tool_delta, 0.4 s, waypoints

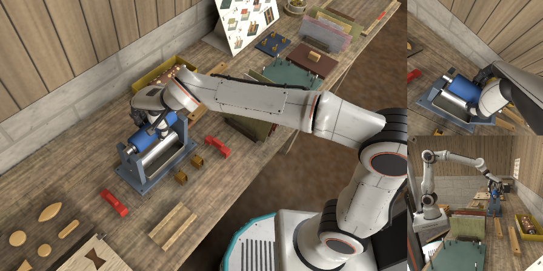R -118 747 547, 4 100 2, -77 1 64, 48, tips 22 32 176, 34 101 178, 9 102 178, -15 61 79, -31 59 72. Base. Camera 915, 4 82 58, 100 -5 0

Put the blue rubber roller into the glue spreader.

R503500502500500500485t502525493i498484496m499487495r500500500l501500500
